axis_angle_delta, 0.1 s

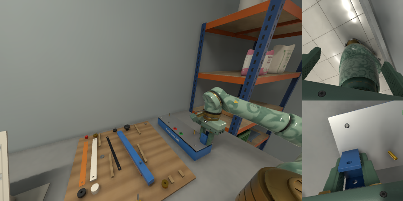R 305 -523 80, 0 1 -100, 94 -34 0, 28. L 330 349 63, -7 -1 -100, 49 -87 -3, 110. Base. Head -46 20. Camera 222 -67 423, 65 -67 -35, -72 -70 0

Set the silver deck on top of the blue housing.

right position: 0.0 0.0 0.0; rotation: -0.22 -0.96 -0.18 1.0; gripper: 0.0
left position: 0.0 0.0 0.0
base: 0.0 0.0 0.0
